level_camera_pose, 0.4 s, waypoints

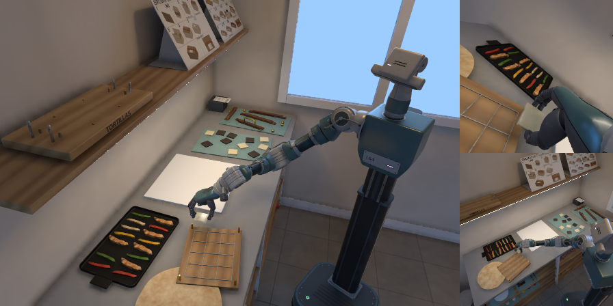R -82 923 981, -10 99 -8, -98 -8 16, 47, tips 16 15 124, 24 77 125, 6 77 125, -10 43 56, -22 42 51. Base. Camera 1009, 2 53 84, 100 -3 0
R479731495490599492402492516047t500500500i500500500m500500500r500500500l500500500 B500500500

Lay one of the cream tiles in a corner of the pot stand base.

R478734483490599491401491509033t500514498i499492499m500494499l501499500
